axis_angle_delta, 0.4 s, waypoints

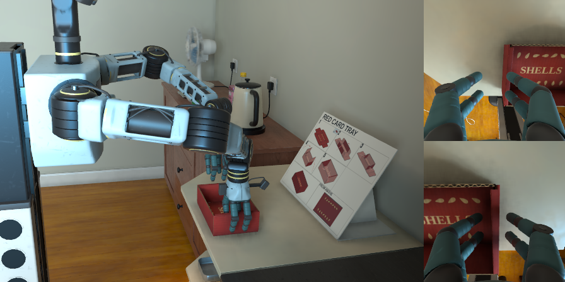R 484 -90 36, 0 0 -100, -1 -100 0, 38, tips 19 -27 131, 19 27 131, -19 27 131, -19 -27 131. L 486 147 91, 0 0 -100, 0 -100 0, 39, tips 18 28 131, 19 -28 131, -19 -28 131, -19 27 131. Base. Camera 121 -1181 658, 24 92 -31, 97 -25 3

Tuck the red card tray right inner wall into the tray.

right position: -0.1 -0.5 5.3; gripper: 3.8; thumb: 0.0 0.0 0.0; index: 0.0 0.0 0.0; ring: 0.0 0.1 -0.1
left position: -0.1 0.0 -0.1; gripper: 3.9; thumb: 0.0 -0.1 0.0; index: 0.0 0.0 0.0; middle: 0.0 0.0 0.0; ring: 0.0 0.0 0.0
base: 0.0 0.0 0.0
